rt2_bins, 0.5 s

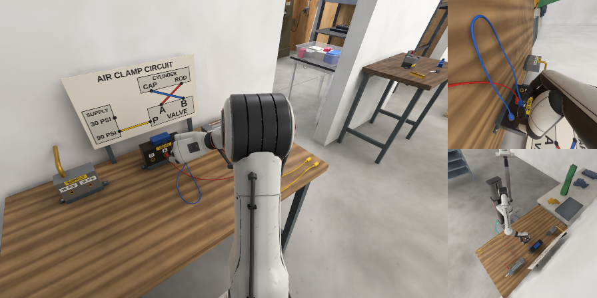R 696 -156 964, 82 -7 -58, 8 100 0, 1, tips 24 50 154, 26 80 157, 9 64 89, -15 61 80, -32 59 72. Base. Camera 11 106 1558, 63 -45 -63, -58 -81 0

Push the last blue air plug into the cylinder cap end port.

0 128 37 129 129 129 138 255 128 128 128 128 128 128 128 128 128 128 128 128 128 128 128 128 128 128
